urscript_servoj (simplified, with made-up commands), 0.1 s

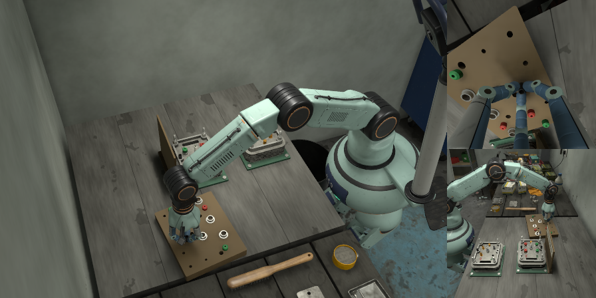R joints -8 47 62 -1 62 60, 613 90 50, -1 0 -100, 62 -79 -1, 7, tips 0 -12 146, 10 5 146, -10 6 147. Torso joints 238. Base. Camera 791 885 1287, -24 -64 -73, -94 34 1
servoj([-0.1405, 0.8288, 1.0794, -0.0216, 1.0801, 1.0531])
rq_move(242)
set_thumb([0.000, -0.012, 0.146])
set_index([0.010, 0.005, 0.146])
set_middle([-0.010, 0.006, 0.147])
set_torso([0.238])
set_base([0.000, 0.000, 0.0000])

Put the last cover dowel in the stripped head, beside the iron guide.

servoj([-0.1238, 0.7621, 1.1631, -0.0186, 1.0622, 1.0354])
rq_move(255)
set_thumb([0.000, -0.006, 0.143])
set_index([0.002, 0.001, 0.142])
set_middle([-0.002, 0.001, 0.142])
set_base([0.000, 0.000, -0.0001])
